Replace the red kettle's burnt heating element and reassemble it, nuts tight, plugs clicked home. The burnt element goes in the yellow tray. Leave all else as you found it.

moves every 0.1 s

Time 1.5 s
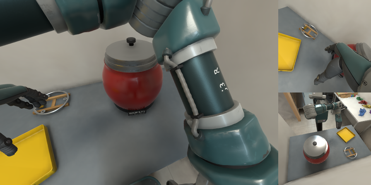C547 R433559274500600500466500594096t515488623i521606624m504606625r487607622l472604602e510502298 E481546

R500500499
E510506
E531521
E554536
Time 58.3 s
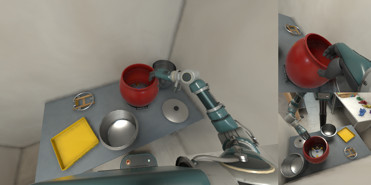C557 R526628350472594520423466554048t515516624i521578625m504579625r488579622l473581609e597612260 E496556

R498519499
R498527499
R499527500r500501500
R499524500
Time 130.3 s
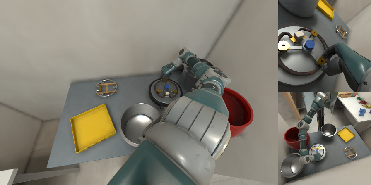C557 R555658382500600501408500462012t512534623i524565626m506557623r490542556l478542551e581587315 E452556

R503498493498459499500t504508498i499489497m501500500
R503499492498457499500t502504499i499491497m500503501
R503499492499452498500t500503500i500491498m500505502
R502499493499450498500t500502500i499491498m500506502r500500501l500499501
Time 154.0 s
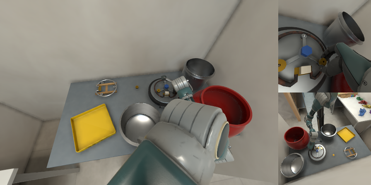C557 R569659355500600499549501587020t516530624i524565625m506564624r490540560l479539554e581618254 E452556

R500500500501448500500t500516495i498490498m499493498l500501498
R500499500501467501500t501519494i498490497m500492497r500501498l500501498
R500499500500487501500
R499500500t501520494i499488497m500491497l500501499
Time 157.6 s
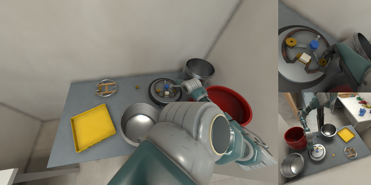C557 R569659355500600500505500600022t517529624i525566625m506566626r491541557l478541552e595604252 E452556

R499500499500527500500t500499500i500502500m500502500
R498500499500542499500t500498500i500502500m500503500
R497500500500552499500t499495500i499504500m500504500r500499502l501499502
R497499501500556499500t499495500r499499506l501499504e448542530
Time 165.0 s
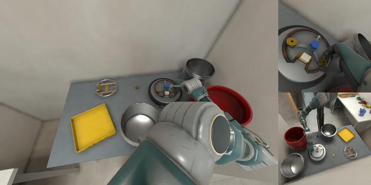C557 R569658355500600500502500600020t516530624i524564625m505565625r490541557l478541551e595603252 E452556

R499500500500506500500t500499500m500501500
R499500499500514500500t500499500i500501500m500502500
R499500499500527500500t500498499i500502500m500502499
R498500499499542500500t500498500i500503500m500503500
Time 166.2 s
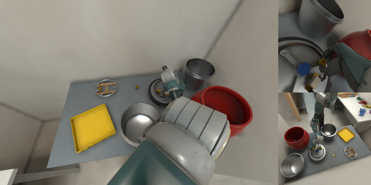C557 R569658354500600500597500524022t515529624i523566625m506565626r490540565l479539559e560631269 E452556

R500500499500473500500t502520494i499489497m500490496l501500497
R500500499500457500500r500500497
R500500500500447500500t501520494i499489497m499490497r500500497l501501497e548472465
R500500500500444500500
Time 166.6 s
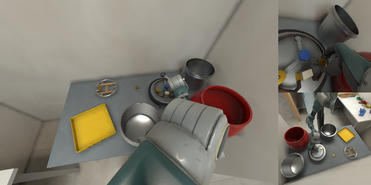C557 R569658355501600500566500575019t515530624i524565625m506564625r490540561l479540555e574624259 E452556

R500500500500444501500r500500497l500500498
R500500500500444501500t501520493m500491496r500500497l500500498e555445487
R500500500501456501500
R500500500501477501500
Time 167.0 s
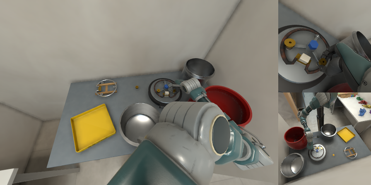C557 R569658355500600500504500600019t515530624i524565625m506563625r491540558l479540553e594605252 E452556

Rr499501498l500501498
hold
hold
R498500500500501499500t500510497i499495498m500496498
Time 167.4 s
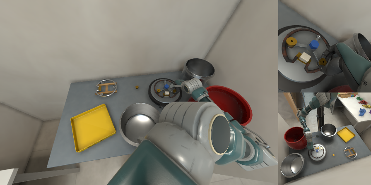C557 R569658355500600500502500600019t515530624i524565625m506563625r490541557l479541551e595603252 E452556

R498501500500503499500t500499500i500499500m500499500r500500501l500499501
R498501500500510500500i500501500m500501500
R498500499500520500500t500499500i500502500m500502500
R498500499499535500500t500499500i500503500m500502500
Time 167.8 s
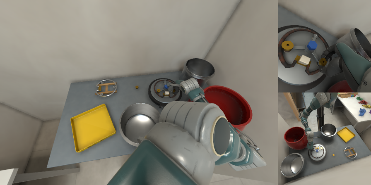C557 R569659354500600500522500598024t515528624i524567625m506566625r490541558l478540552e591608251 E452556

R498500500500547500500t501498500i500503500m500502500
R498499500500554499500t500495500i500505500m500505500r500500502l501500502e450544524
R498499500500557499500t500503500i499497500m500497500r500499508l501499507
R499499500500557499500t500505500m500495500e450530542
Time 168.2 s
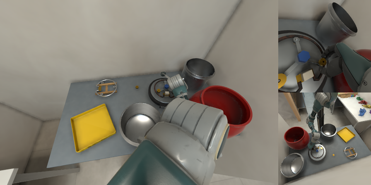C557 R569658354500600500583500556026t515527624i524568625m506567626r490540563l479539557e572625259 E452556

R498499500500553499500t500505500i500495500
R499499500499533499500t500501500m500499499
R499499499499511500500t501507498i499496499m500495498r500501500
R500499498499493500500t502515495i499492497m500491496r500500497l500501498
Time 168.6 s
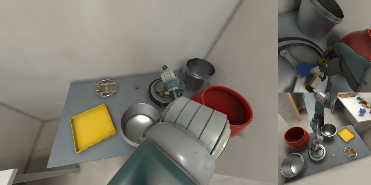C557 R569658354500600500598500522021t515530624i524566625m506566626r490540565l479539559e560631269 E452556

R500499498500481500500t502517495i498491497m500490496l501500497
R500499498500465500500t501517494i498491497m500489496r500500497l501500497e533485474
R500499499500452500500t500518494i498490497r500500497l501501498
R501500499500445500500r500500497l501500498e553466466
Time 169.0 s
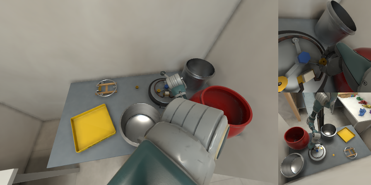C557 R569659354500600499573500568019t516531624i523566625m506565625r490540561l479540556e571626260 E452556

R501500499501444500500r500500497l500500498
R500500499500443501500
R500500500500447501500r500501497l500500498
R500499500501466501500e535460500
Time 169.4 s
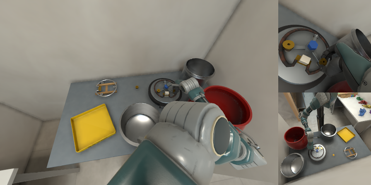C557 R569659355501600499507501600019t516531624i524565625m506565625r490540558l479539553e592608252 E452556

hold
Rt499518494i499491498r500501499l500501499
R499500500500500500500
Rt499514496i499493498m500492497
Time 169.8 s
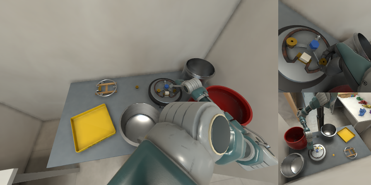C557 R569658354500600500503500600019t516531624i524565625m506565625r490541557l479540552e596603252 E452556

Rt500505499i499498499m500497499
R499500500500503500500t501500500i499501500m500501500r500499500l500499501
R499500499500510500500t501499500i500502500
R499500499500519500500t500499500i500502500m500502500
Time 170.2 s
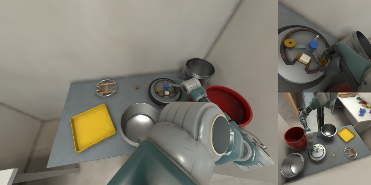C557 R569658354500600500512500599023t516529624i524568625m506567626r491540557l478539553e594605252 E452556

R498500500500534499500t500498500i500502500m500502500
R498500500500548499500t500495500i500504500m500505500r500500502l501500501
R497499500500555499500t500495500m500504500r500500504l501500502
R497499500500556500500t499503500i500497500m500496500r499500509l501500507e448538534
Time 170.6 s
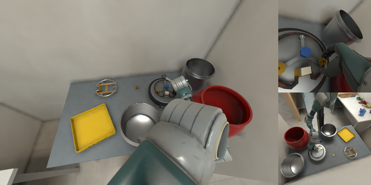C557 R569658354500600500570500572032t516525624i524571625m506571626r491540560l479539554e577622256 E452556

R498499500500557499500l500500506
R499499500500553499500m500494500
R499499500499534499500t500503500i500495500m500496500r500500501
R499499499499511500500t500499500m500499499
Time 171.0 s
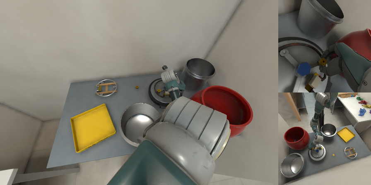C557 R569658354500600500598500522023t514529624i524567625m506566626r490540566l478539560e560631269 E452556

R500499498499492500500t501503499i499499499m500496498e510495496
R500500498500480500500t502512497i499496499m500492497r500500497l501500498
R500500499500465500500t502520494i498492498m499489496
R500500499500453500500t500517495i499492498m499491497r500500497l501500497e544478467
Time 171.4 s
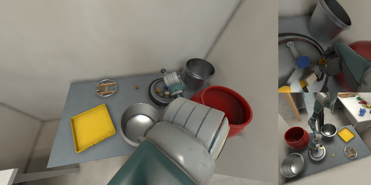C557 R569659354500600499585500553020t516530624i523566625m506565625r490540564l479539558e566629264 E452556

R500500499500446500500t500517494i499491497m500490496r500500497
R501500500500444500500t500518494i499490497r500500497l501500498
R500500500500443501500t500520493m500490496r500500497l500500498e555449480
R500500500501447501500r500500497l500500498
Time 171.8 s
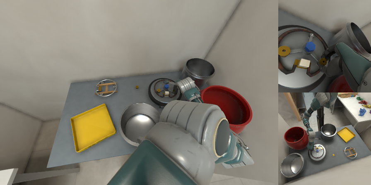C557 R569658355501600499522501598019t516531624i524566625m506564625r490540560l479539555e587613253 E452556

R500499500501467501500l500500498
R499499500501487501500r500501497l500501498
hold
hold
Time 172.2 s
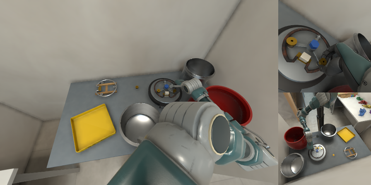C557 R569658354500600500502500600019t515531624i524566625m506564625r490541557l478540553e595603252 E452556

R498500500500501500500t500515495i499492498m500492497r500501499l500501499
R498500500500503500500t500505499i500497499m500497499r500500501l501500500
R498500500500510500500t500499500i500501500m500501500l500500501
R498500500500520500500t500499500i500502500m500501500l500499501
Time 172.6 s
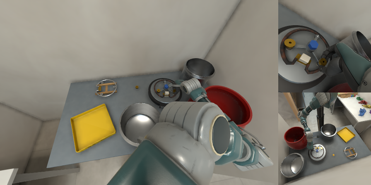C557 R569658354500600500512500599023t515528624i524566625m506565625r490541558l478541553e593605251 E452556

R498500500499535499500t500499500i500502500m500502500
R498500500499547499500t500499500i500503500m500502500
R498499500500554499500t500495500i500505500m500505500r500500501l500500501e451543524
R498499500500556499500t500502500i500498500m500499500r500500508l501499507
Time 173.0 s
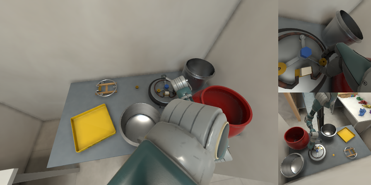C557 R569658354500600500570500572030t515526624i524571625m506569626r490540559l478540554e578622256 E452556

R499499500500557499500t500504500i500496500m500499500
R499499500500553499500m500499500e453522542
R499499499500534499500t500503500i500496500l500500501
R499499499499512499500t500503499i499499500m500497499
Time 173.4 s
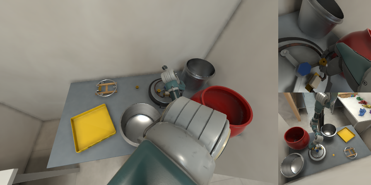C557 R569658354500600501598499521023t515530624i524567626m506569626r490541566l479539560e560631269 E452556

R500500498499493500500t501510497i499495499m500493498r500500498l500500498
R500500498500480500500t502518494i498491497m500490496r500500497l501500497
R501500498500465500500t502516495m500491497e533486473
R501500499500452500500t500513496i499493498m500493498r500500497l501501497
